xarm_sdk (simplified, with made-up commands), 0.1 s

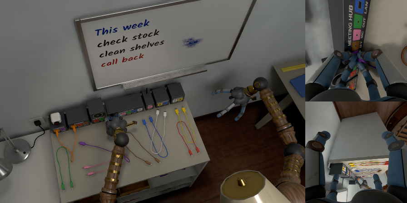R 744 -405 94, 9 49 -86, -59 73 35, 195, tips 0 -110 179, 109 0 179, 0 109 179, -109 0 179. L 864 295 58, 76 2 -64, -40 -77 -50, 10, tips 0 19 177, 11 1 172, -1 -10 173, -21 -5 177. Base. Camera 67 357 1755, 44 -17 -88, -29 -96 4
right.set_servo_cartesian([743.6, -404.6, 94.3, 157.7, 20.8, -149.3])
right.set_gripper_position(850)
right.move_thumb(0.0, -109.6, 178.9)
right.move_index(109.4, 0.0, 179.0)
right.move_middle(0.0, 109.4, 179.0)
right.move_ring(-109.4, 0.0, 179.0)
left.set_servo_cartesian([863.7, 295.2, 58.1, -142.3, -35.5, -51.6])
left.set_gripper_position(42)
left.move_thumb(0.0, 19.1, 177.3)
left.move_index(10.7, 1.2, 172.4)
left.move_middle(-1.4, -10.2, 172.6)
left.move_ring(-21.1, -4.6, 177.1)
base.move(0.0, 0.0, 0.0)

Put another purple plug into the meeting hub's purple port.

right.set_servo_cartesian([743.5, -404.5, 94.4, 157.7, 20.8, -149.3])
left.set_servo_cartesian([865.9, 295.0, 57.4, -142.3, -35.5, -51.6])
left.set_gripper_position(0)
left.move_thumb(0.0, 9.3, 171.7)
left.move_index(9.2, -0.3, 171.5)
left.move_middle(0.2, -8.4, 172.0)
left.move_ring(-9.7, 7.0, 171.0)
